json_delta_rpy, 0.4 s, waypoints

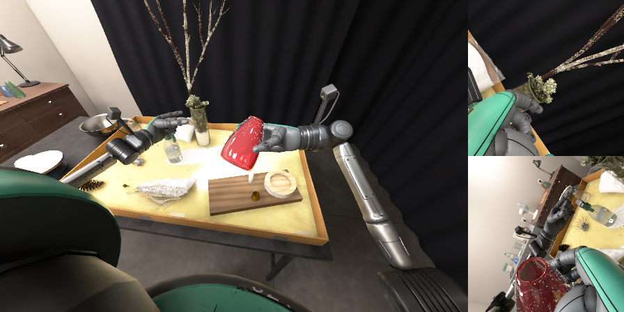R 343 98 367, -84 54 9, 50 82 -26, 68, tips 15 5 125, 21 87 125, 4 90 125, -12 88 122, -28 85 109. L 490 379 297, 72 -69 5, -69 -70 19, 72, tips 15 13 123, 15 -105 123, 6 -43 74, -10 -40 66, -22 -39 60. Base. Head 20 44. Camera 78 28 593, 67 25 -70, 34 -94 0

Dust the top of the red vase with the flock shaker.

{"right": {"position": {"x": 0.8, "y": 0.1, "z": 0.1}, "grip": 0.56, "thumb": {"thumb_x": 1.1, "thumb_y": 23.0, "thumb_z": -1.2}, "index": {"index_x": -0.8, "index_y": -12.9, "index_z": -0.4}, "middle": {"middle_x": 1.1, "middle_y": -8.6, "middle_z": -0.5}, "ring": {"ring_x": -0.3, "ring_y": -4.0, "ring_z": 0.0}, "little": {"little_x": 0.0, "little_y": 0.2, "little_z": -0.1}}, "left": {"position": {"x": 63.6, "y": -62.1, "z": -25.0}, "rotation": {"roll": 5.5, "pitch": 0.2, "yaw": -11.4}, "thumb": {"thumb_x": 0.0, "thumb_y": -0.8, "thumb_z": 0.5}, "index": {"index_x": 0.3, "index_y": -0.9, "index_z": 0.2}, "middle": {"middle_x": 0.0, "middle_y": -0.3, "middle_z": -0.4}, "ring": {"ring_x": 0.0, "ring_y": 0.5, "ring_z": -0.5}, "little": {"little_x": 0.4, "little_y": 0.1, "little_z": -0.7}}, "base": {"forward": 0.1, "left": 0.1, "turn_left": 0.0}}
